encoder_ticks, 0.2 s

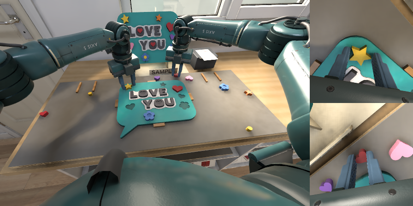R joints 97 38 -103 69 -82 85 -115, 573 -271 35, 0 0 -100, -57 -82 0, 19. L joints 94 -1 -95 54 -84 88 -106, 548 -30 39, 0 0 -100, 32 -95 0, 39. Torso joints 264. Base. Head -16 48. Camera 105 -22 391, 64 -19 -74, -28 -96 0
3157,2480,880,2837,1119,3011,740,19,3112,2038,966,2668,1089,3047,842,39,264,0,0,2048,1862,2593

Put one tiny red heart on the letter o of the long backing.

3178,2477,888,2847,1126,3035,764,13,3131,2054,975,2680,1098,3064,833,39,264,0,0,2048,1862,2593
